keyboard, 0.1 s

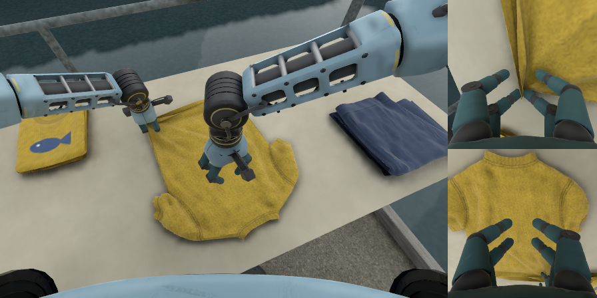R 4 450 231, 0 100 0, -87 0 -49, 30, tips 19 -23 131, 19 23 131, -19 23 131, -19 -23 131. L -250 552 463, -12 94 32, 35 34 -87, 40, tips 19 28 131, 19 -28 131, -19 -8 130, -19 9 130. Base. Head 0 57. Camera 580, 0 84 54, 100 0 0

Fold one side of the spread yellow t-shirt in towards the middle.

R> a13 s7
